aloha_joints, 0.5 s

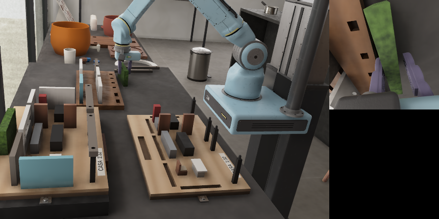R joints 6 44 -25 103 16 45 27, 538 -202 52, 0 0 -100, -100 -9 0, 29. Torso joints 498. Base. Camera 719 1223 508, -24 -89 -40, -97 22 11
[0.102, 0.776, -0.431, 1.791, 0.274, 0.790, 0.474, 0.41, 0.498, 0.000, 0.000, 0.000]

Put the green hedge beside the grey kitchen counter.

[0.093, 0.771, -0.437, 1.803, 0.273, 0.779, 0.481, 0.18, 0.498, 0.000, 0.000, 0.000]
